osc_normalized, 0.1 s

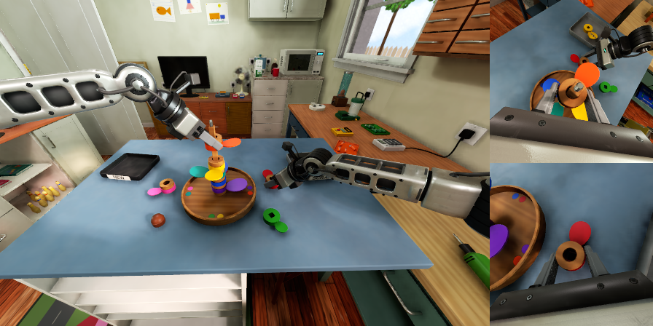R 586 -27 17, 41 50 -76, 77 -64 0, 49. L 512 156 212, 40 -50 -77, -78 -63 0, 49. Base. Head 8 36. Camera 127 12 429, 80 11 -59, 14 -99 0

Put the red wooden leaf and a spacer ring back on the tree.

[0.000, 0.000, 0.004, 0.000, 0.000, 0.000, 0.21, 0.000, 0.000, -0.075, 0.000, 0.000, 0.000, 0.22, 0.000, 0.000, 0.000, 0.000, 0.000]
